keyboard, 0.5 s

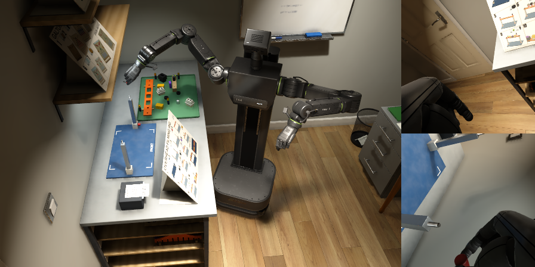R -422 1068 1540, -57 78 26, -33 7 -94, 4, tips 13 28 104, 13 51 106, 6 38 52, -9 35 47, -18 34 43. L 359 1116 1068, 0 100 0, 71 0 70, 14, tips 13 -21 105, 12 -58 105, 6 -36 62, -9 -34 56, -18 -33 50. Base. Camera 1386, -1 69 72, 100 2 0

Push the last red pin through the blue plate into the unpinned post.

R> w1 x4 L> w1 B -7 -28 14.3
